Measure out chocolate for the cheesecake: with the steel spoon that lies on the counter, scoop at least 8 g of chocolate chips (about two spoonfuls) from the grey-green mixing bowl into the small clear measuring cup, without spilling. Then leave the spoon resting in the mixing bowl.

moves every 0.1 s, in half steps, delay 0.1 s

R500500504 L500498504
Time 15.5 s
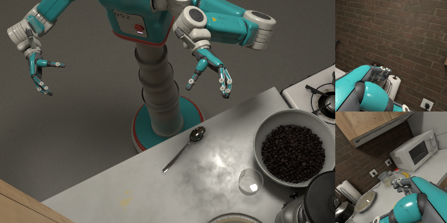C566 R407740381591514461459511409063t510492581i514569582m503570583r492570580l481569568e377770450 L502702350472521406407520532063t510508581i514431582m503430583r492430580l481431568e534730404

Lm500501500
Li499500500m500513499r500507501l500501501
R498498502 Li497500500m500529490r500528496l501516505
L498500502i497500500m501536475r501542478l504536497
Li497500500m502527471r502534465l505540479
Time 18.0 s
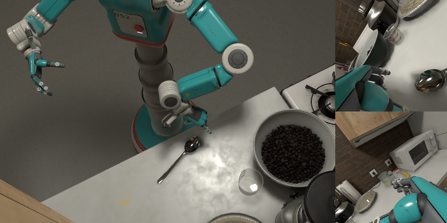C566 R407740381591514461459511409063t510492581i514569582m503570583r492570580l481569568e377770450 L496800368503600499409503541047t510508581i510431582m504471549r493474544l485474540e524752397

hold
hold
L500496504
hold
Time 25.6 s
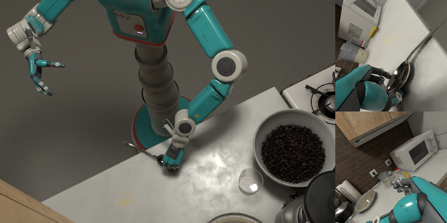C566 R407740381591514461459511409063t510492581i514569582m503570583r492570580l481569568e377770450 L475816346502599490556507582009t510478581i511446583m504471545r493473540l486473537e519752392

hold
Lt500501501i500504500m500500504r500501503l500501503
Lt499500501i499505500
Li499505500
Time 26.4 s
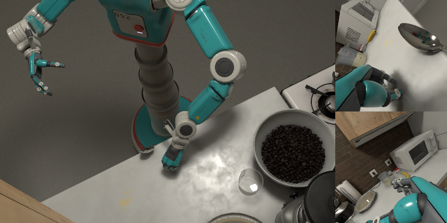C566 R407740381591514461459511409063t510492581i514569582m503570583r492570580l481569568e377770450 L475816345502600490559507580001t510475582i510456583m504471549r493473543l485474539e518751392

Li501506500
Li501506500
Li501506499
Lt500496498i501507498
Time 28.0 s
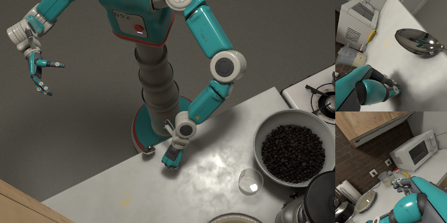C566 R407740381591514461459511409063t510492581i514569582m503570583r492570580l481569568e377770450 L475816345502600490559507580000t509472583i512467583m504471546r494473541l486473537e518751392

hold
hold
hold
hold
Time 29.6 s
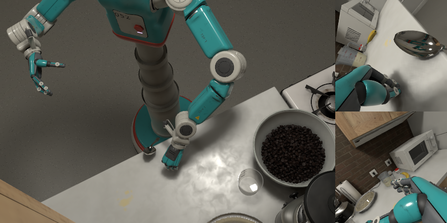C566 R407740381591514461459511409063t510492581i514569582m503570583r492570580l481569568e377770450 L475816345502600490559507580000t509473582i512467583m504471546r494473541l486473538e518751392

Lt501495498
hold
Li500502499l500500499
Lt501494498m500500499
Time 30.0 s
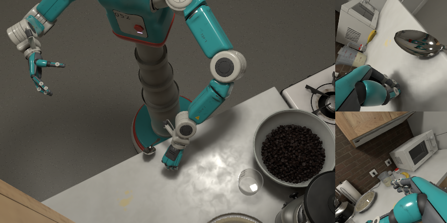C566 R407740381591514461459511409063t510492581i514569582m503570583r492570580l481569568e377770450 L475816345502600490559507580000t509473582i512467583m504471546r494473541l486473538e518751392

Li501502499
Li501502499
hold
Lt501495498
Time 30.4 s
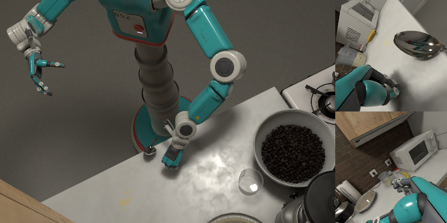C566 R407740381591514461459511409063t510492581i514569582m503570583r492570580l481569568e377770450 L475816345502600490559507580000t509473582i513467583m504471546r494473541l486474537e518751392

Li500501499
Li500501499
Li500502499
hold
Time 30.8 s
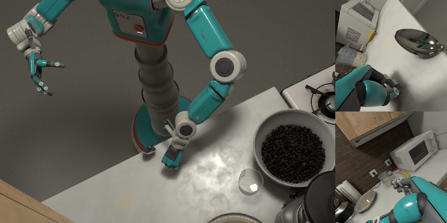C566 R407740381591514461459511409063t510492581i514569582m503570583r492570580l481569568e377770450 L475816345502600490559507580000t509473582i513467583m504471546r494473541l486474537e518751392

Li500501499r500500499
Li500501499
Li500501499
Li500501499
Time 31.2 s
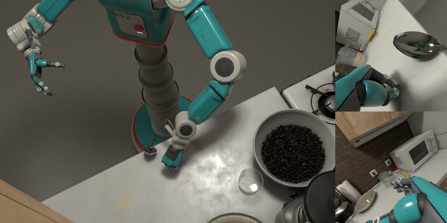C566 R407740381591514461459511409063t510492581i514569582m503570583r492570580l481569568e377770450 L475816345502600490559507580000t509473582i513468583m504471546r494473540l486474537e518751392

Li500501499m500500499
Li500501499
Li500501499
Li500501499
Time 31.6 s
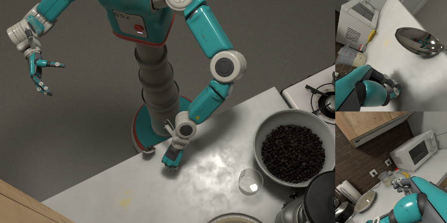C566 R407740381591514461459511409063t510492581i514569582m503570583r492570580l481569568e377770450 L475816345502600490559507580000t509473582i513468583m504471545r494473540l486474537e518751392

Li500499500
Lt511490496i499486503m500501508r500501502
Lt523484490i501465500m499490529r499500517l501502505
Lt527477482i503448488m498458537r497480537l497494524
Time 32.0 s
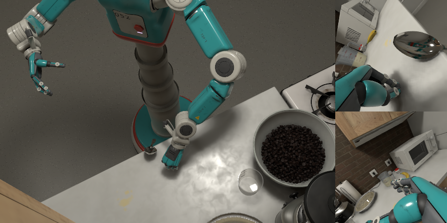C566 R407740381591514461459511409063t510492581i514569582m503570583r492570580l481569568e377770450 L475816345502600490559507580000t511471581i513464584m504472546r494473540l486474537e518751392

Lt520475476i505451478m499429515r495444531l491469531
Lt506475475i504469480m500437493r496433507l486446514
Lt498482482i502487487r497450488l489454499
Lt499490489i500499499l495477491
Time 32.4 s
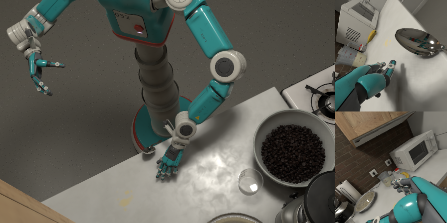C566 R407740381591514461459511409063t510492581i514569582m503570583r492570580l481569568e377770450 L475816345502600490559507580024t540443558i517409568m502409577r489426578l477447570e518751392

Lt499499500i497511510m500508506r500498498l499494495
Lt500509506i494531518m499539515r501524513l501507504
Lt493520509i494549516m500564499r503556506l507533507
Lt486528505i497548507m501558475r505562478l512549490
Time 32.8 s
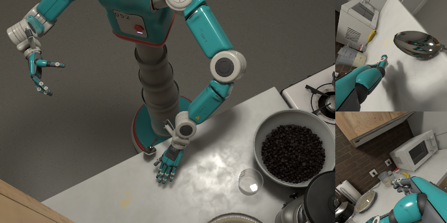C566 R407740381591514461459511409063t510492581i514569582m503570583r492570580l481569568e377770450 L475816345502600490559507580010t536436552i514418576m502413578r489412571l473424561e518751392

Lt480528498i500530500m502533469r504541465l510540476
Li500513498m501509481r502514474l508518475
Lt492510498i500505499
Lt497503499m500500496r500500496
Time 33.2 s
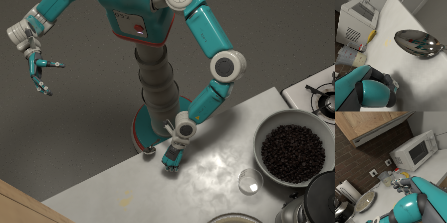C566 R407740381591514461459511409063t510492581i514569582m503570583r492570580l481569568e377770450 L475816345502600490559507580000t516468554i511464583m504471552r493474547l485474544e518751392

Lt498502499i501504499l500500497
hold
hold
hold
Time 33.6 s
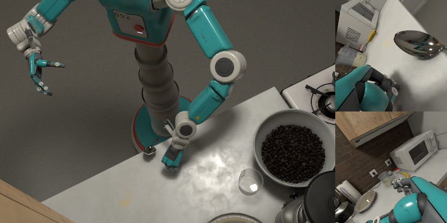C566 R407740381591514461459511409063t510492581i514569582m503570583r492570580l481569568e377770450 L475816345502600490559507580000t514470553i512468582m504471549r493473543l485475540e518751392

hold
hold
L497478514488506501500
L496458524476512504500
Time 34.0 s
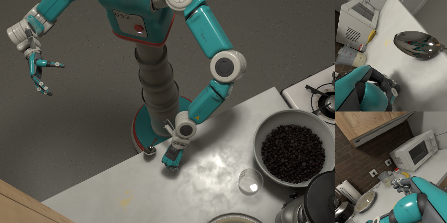C566 R407740381591514461459511409063t510492581i514569582m503570583r492570580l481569568e377770450 L475816345502600490559507580000t514471553i512469582m504471549r493473543l485475540e518751392

L495454535470514504500
L491462539468514504500
L485470545468514504500
L482476550468514506500
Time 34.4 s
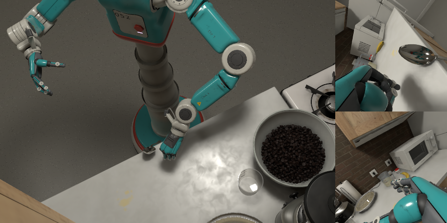C566 R407740381591514461459511409063t510492581i514569582m503570583r492570580l481569568e377770450 L473808351498596471566523572000t514471553i512469582m504471549r493473543l485475540e526752398

L478480550466514507500
L471486544466514505500
L464500529470514504500
L459516513476512504500
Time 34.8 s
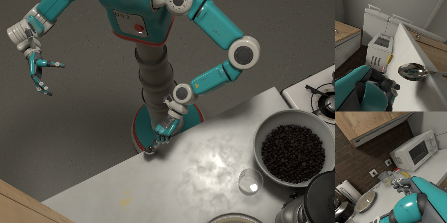C566 R407740381591514461459511409063t510492581i514569582m503570583r492570580l481569568e377770450 L469804359490586451571541557000t514471553i512469582m504471549r493473543l485475540e529755404

L462526501482508503500
L468530496486506501500
L480520498492504501500
hold
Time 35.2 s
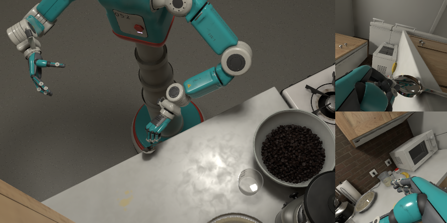C566 R407740381591514461459511409063t510492581i514569582m503570583r492570580l481569568e377770450 L461808360485579440573550546000t514471553i512469582m504471549r493473543l485475540e524763404

hold
hold
hold
hold
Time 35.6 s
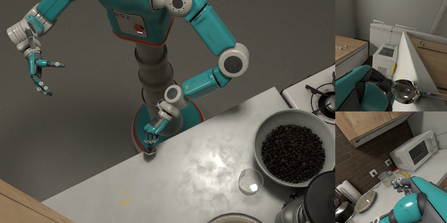C566 R407740381591514461459511409063t510492581i514569582m503570583r492570580l481569568e377770450 L460809360484578439574550545000t514471553i512469582m504471549r493473543l485475540e523764404

L502500498
hold
hold
hold
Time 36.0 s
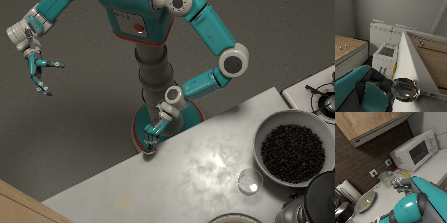C566 R407740381591514461459511409063t510492581i514569582m503570583r492570580l481569568e377770450 L460809359484578439574550545000t514471553i512469582m504471549r493473543l485475540e523764404

hold
hold
hold
L500498502
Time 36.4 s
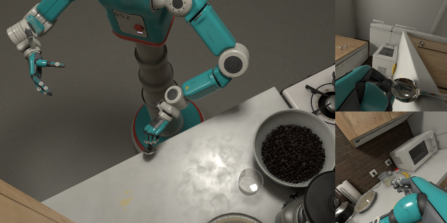C566 R407740381591514461459511409063t510492581i514569582m503570583r492570580l481569568e377770450 L460809359484578439574550545000t514471553i512469582m504471549r493473543l485475540e523764404

hold
hold
hold
L500502494
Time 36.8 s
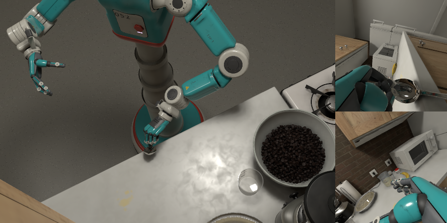C566 R407740381591514461459511409063t510492581i514569582m503570583r492570580l481569568e377770450 L460809359484578439574550545000t514471553i512469582m504471549r493473543l485475540e523764404

L497508486
L497510484
L499508486e487502489
L501508488502498500500
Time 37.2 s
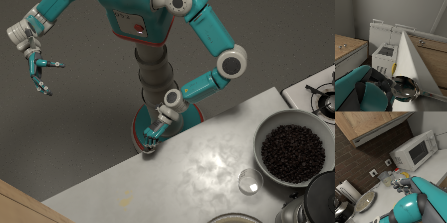C566 R407740381591514461459511409063t510492581i514569582m503570583r492570580l481569568e377770450 L459810357484578439574550545000t514471553i512469582m504471549r493473543l485475540e522765403

L499510488508498501500
L499512490514498501500
L499512490520496500500
L499512490526496502500
